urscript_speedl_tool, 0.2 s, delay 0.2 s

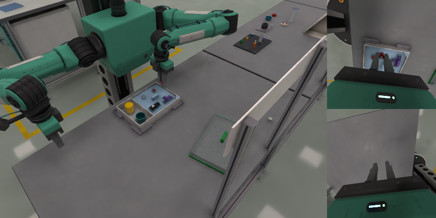R -360 565 422, 0 100 0, -71 0 71, 23. L -23 657 846, 1 100 0, 70 0 -71, 15. Base. Camera 749, -2 71 70, 100 3 0

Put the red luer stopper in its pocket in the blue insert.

speedl(in_tool([0.000, 0.000, 0.000, 0.00, 0.00, 0.00]), a=5) # right
rq_move(201) # right
speedl(in_tool([-0.048, -0.029, 0.021, 0.00, 0.00, 0.00]), a=5) # left
rq_move(224) # left
set_base([0.000, 0.000, 0.00])
